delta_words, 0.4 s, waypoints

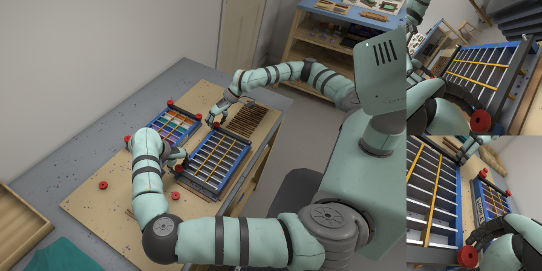R 90 711 721, 0 100 0, -93 0 -38, 30, tips 11 18 104, 21 61 106, 5 61 105. L -49 712 504, 0 100 0, -81 0 -59, 32, tips 13 -17 105, 21 -62 105, 5 -62 105. Base. Camera 784, 4 73 68, 100 -5 0

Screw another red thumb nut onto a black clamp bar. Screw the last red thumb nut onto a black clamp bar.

R up 6 near 2 tipaway 0 open 4t501498500i499501500m500503500 L up 8 tipaway 0 open 1t500501500i500500500m500500500 B500500500
